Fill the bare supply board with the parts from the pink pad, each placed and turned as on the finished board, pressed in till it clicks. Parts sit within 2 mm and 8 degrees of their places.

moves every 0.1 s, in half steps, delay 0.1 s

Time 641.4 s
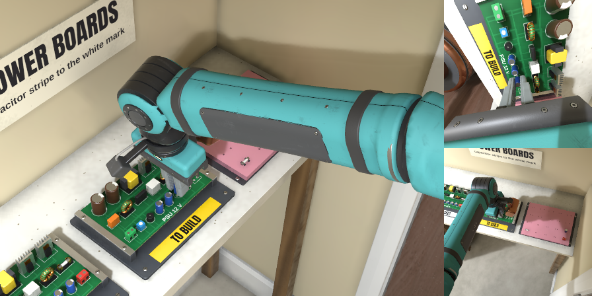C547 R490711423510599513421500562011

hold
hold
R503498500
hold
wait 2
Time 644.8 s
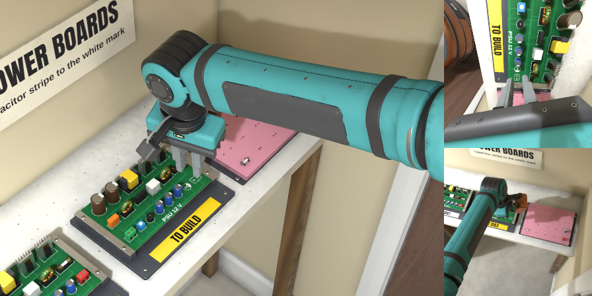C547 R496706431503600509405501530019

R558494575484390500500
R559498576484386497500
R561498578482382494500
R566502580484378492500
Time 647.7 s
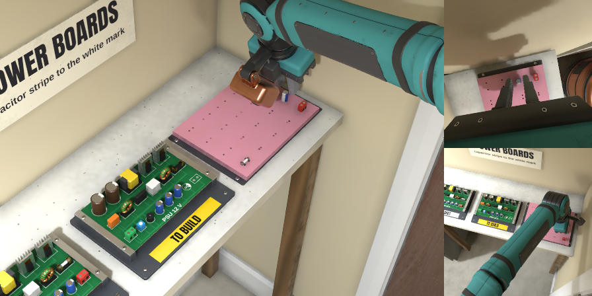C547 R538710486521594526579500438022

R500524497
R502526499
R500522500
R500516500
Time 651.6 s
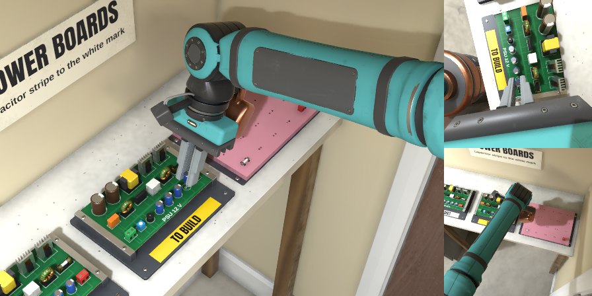C547 R493710427480594474421500561011

R502512499
R502508499
R502504499
hold
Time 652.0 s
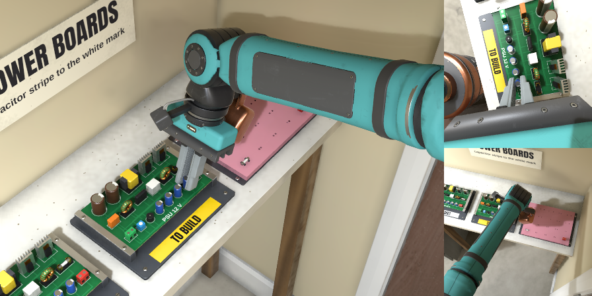C547 R493713427480594474421500562011

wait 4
R503498500
hold
hold
R502504499
R500510497
R499514496
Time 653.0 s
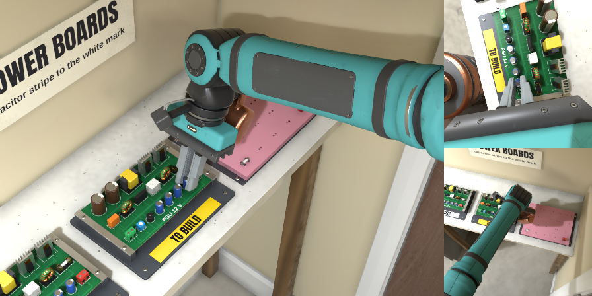C547 R493713427479594474421500562011

R499516496
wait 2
R500506497
R502498499
R502496499500500500500
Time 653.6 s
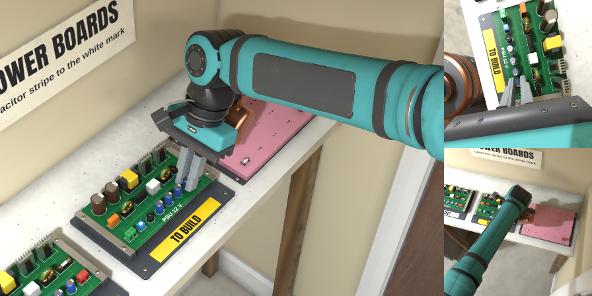C547 R493713427479594474421500562011

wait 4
R502494499
hold
hold
R502494499500500500510
R502494499500500500508
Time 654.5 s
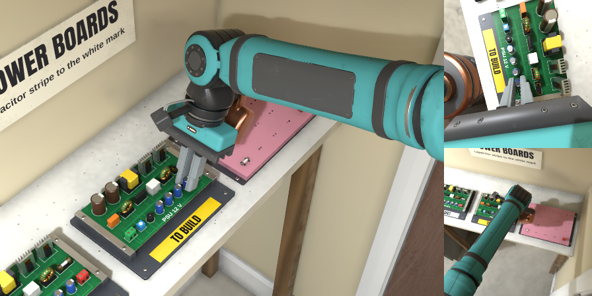C547 R493713427479594474421500562011

hold
hold
R500492500
R502482499
R505472503500492500500
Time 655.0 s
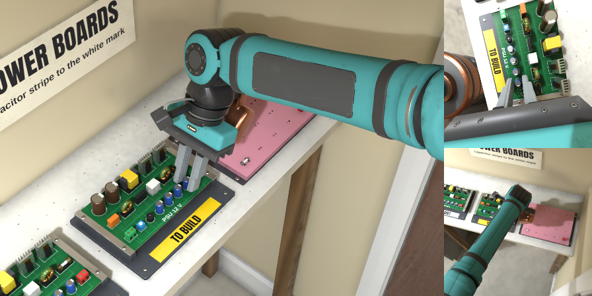C547 R493712427480594474421500562019

R515466513500478500500
R530468530500452500500
R549476548500420500500
R565484563500394500500
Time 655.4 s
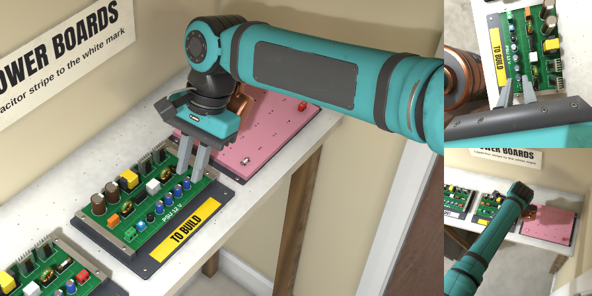C547 R495708429483594472415500553019

R572492570500380500500
R575494571500374500500
R575498572500372500500
R575500572500372498500
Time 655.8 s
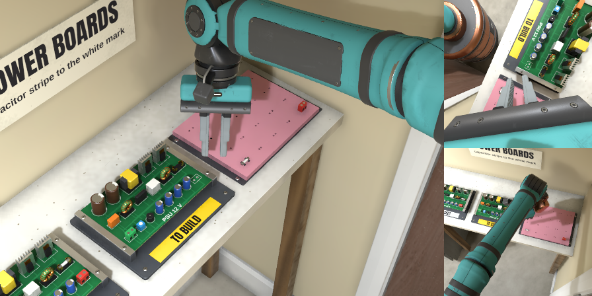C547 R506706440503594467400500490019

R575504572501372498500
R574506570501372498500
R574508570501372498500
R574510571501372499500
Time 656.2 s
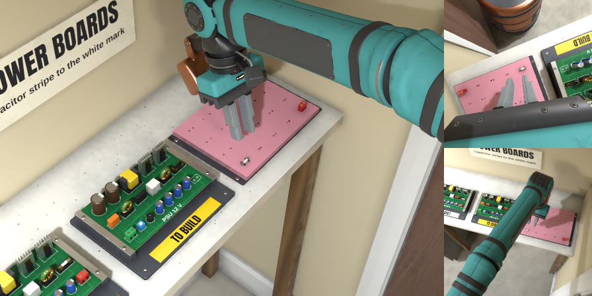C547 R518707452524594478434500425019

R574508573502370499500
R576508572500370500500
R574508571500370500500
R572508570502376500500
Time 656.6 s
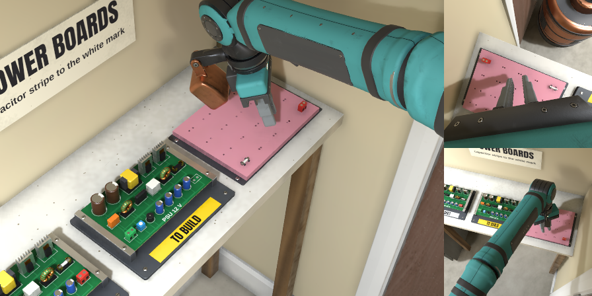C547 R531708464533594501503500400019

R567508566502386500500
R559506555503406499500
R544506542503430499500
R528502526503456500500
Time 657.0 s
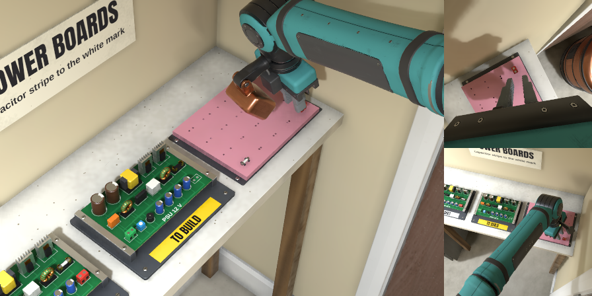C547 R543710476525595521565499424019

hold
hold
hold
R500498497500500500500
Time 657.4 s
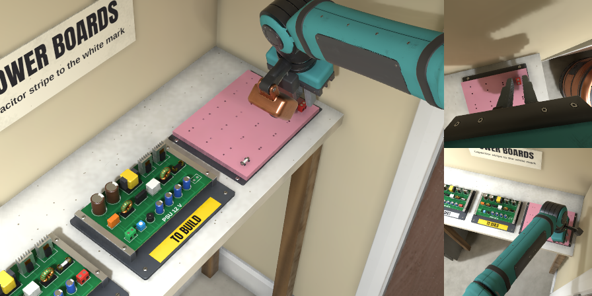C547 R546711479521594526578500438019

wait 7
R500510497
R500520497
R500526497
R499522498
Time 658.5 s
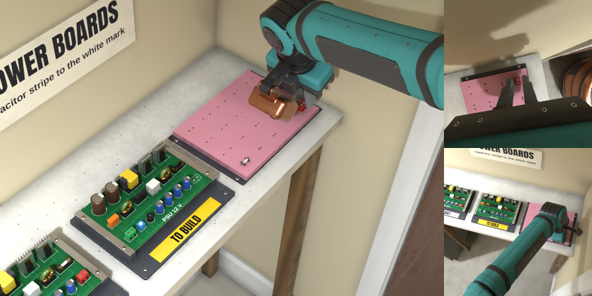C547 R546713479521594526578500438019

R499514498
hold
R502500499
hold
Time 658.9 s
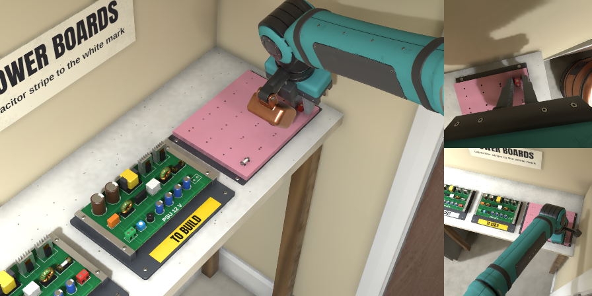C547 R546716479521594526578500438019

hold
hold
R500498497500500500481
hold
hold
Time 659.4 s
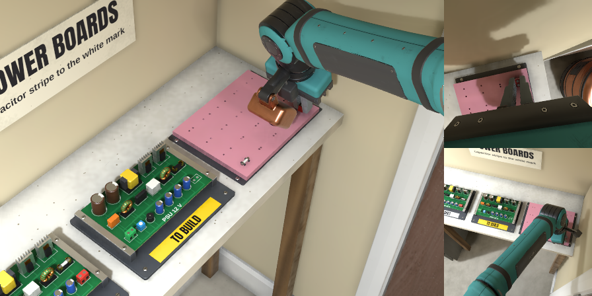C547 R546716479521594526578500438009

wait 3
R499490498
R498484497
R490478487
R476480473
R452480452
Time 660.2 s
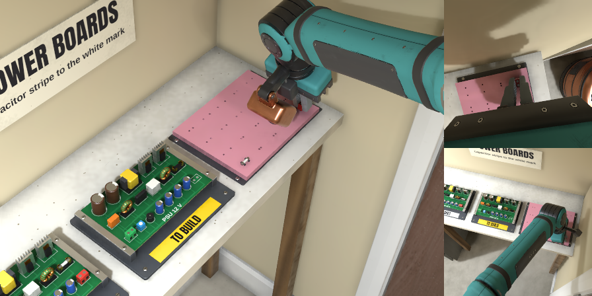C547 R545714479521594526578500438009

R431482432
R418484419
R416486413
R415488415
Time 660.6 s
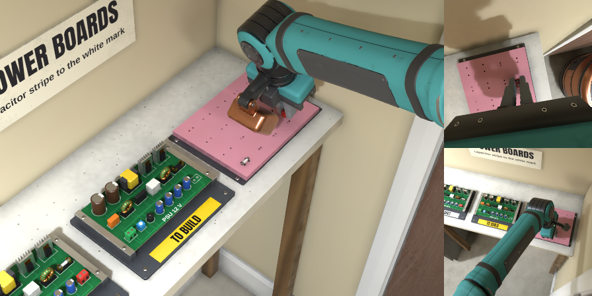C547 R535712469521594526578500438009

R415488415
R414488415
R413490413
R413492413
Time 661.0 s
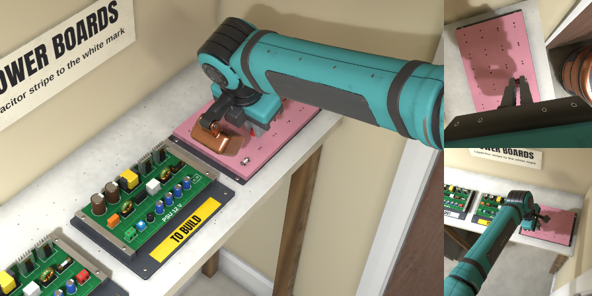C547 R521710455521594526578500438009

R415494415
R420496418
R426498426
R443502441
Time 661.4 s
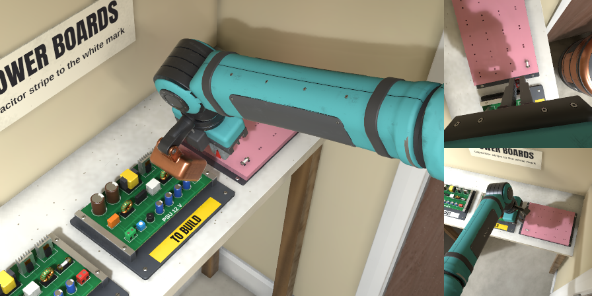C547 R506709441521594526578500438009

R459506458
R479510476
R491512489
R499514496
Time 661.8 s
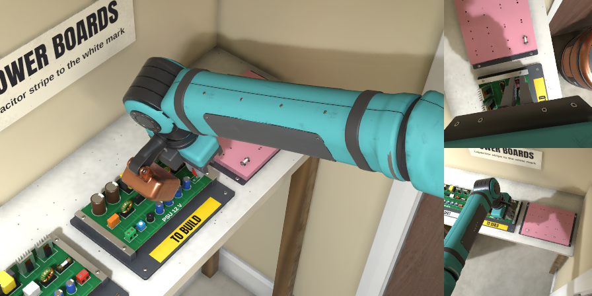C547 R498710433521594526578500438009

R502514499
hold
hold
hold
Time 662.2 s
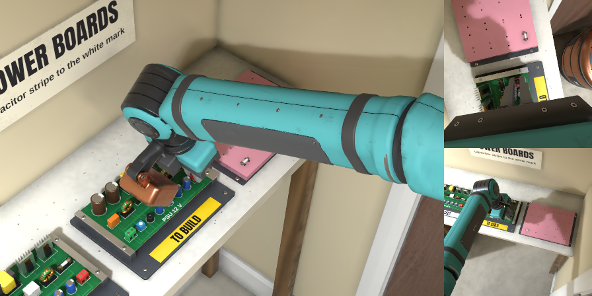C547 R497712432521594526578500438009

R502504503
hold
R501504504
R498504501
R497502500
